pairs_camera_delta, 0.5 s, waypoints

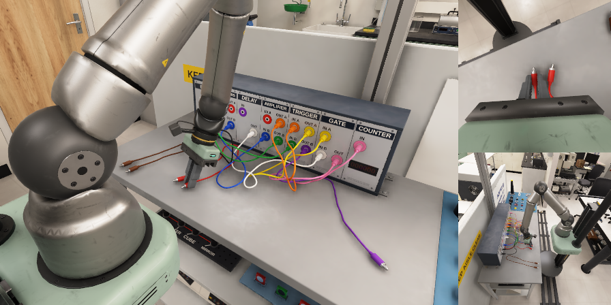R -108 80 759, -31 90 29, -60 -43 68, 11. Base. Camera 1306, 1 -85 -53

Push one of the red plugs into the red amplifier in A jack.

position x=+6 y=-39 z=-23 rotation rx=+0.1 ry=+10.2 rz=+5.8 grip=-11 | base forward=+0 left=+0 turn_left=+0.0
